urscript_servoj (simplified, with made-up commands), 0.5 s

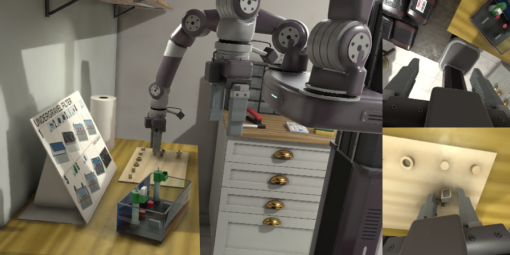R joints 21 74 14 72 0 19 -37, 467 -348 41, 0 0 -100, 26 -97 0, 39. L joints 25 -5 36 118 0 31 -10, 303 301 334, -1 0 -100, 25 -97 0, 94. Torso joints 786. Base. Camera 398 1010 519, -4 -96 -28, -100 2 9
right: servoj([0.3734, 1.2938, 0.2466, 1.2632, 0.0050, 0.3328, -0.6422])
right: rq_move(150)
left: servoj([0.4372, -0.0890, 0.6362, 2.0525, 0.0033, 0.5494, -0.1830])
left: rq_move(0)
set_torso([0.786])
set_base([0.000, 0.000, 0.0000])

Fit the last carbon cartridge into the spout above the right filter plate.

right: servoj([0.3736, 1.3009, 0.2472, 1.2576, 0.0075, 0.3285, -0.6446])
right: rq_move(255)
set_base([0.000, 0.000, 0.0002])
